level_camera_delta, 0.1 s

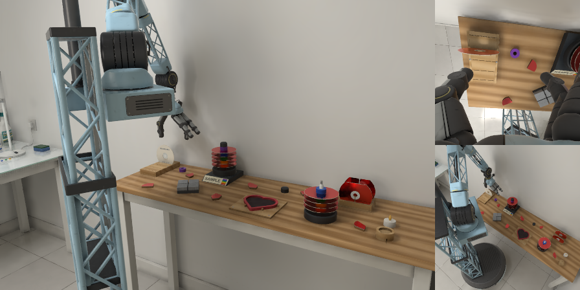R -233 410 1794, 6 100 6, 87 -2 -49, 131, tips 0 -79 175, 30 125 157, 0 76 178, -30 125 157. Camera 1403, -1 25 97, 100 3 0

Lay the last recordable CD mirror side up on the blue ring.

R462512536500505501501t500499501i500500500m500500501r500500500
